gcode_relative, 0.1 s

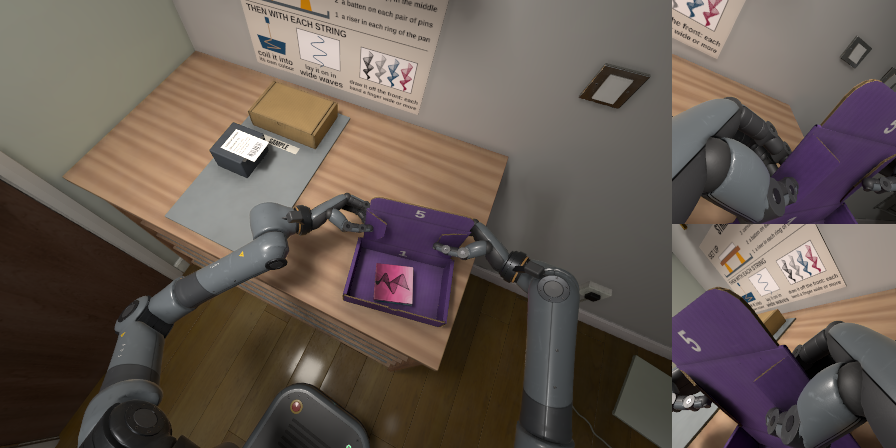R 661 -16 1003, -46 82 -34, 87 49 -2, 12, tips 18 35 122, 25 62 123, 6 66 123, -14 63 121. L 613 129 1003, 14 -93 -34, -99 -16 3, 3, tips 17 -42 120, 25 -61 123, 6 -61 123, -14 -61 121. Base. Camera 321 5 1636, 36 27 -89, 55 -84 -3

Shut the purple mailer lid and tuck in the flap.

T1 G91 G1 X0.0 Y0.0 Z0.0 A0.0 B0.0 C0.0 S0.0
T1 M100 (thumb) 0.1 2.1 -1.0
T1 M100 (index) -0.1 -1.8 -0.5
T1 M100 (middle) 0.0 -1.2 -0.1
T1 M100 (ring) 0.2 -2.2 0.0
T2 G91 G1 X0.0 Y0.0 Z0.0 A0.0 B0.0 C0.0 S0.0
T2 M100 (thumb) 0.0 -1.9 -1.1
T2 M100 (index) -0.2 2.5 -0.6
T2 M100 (middle) 0.0 1.3 -0.2
T2 M100 (ring) 0.1 1.1 0.0
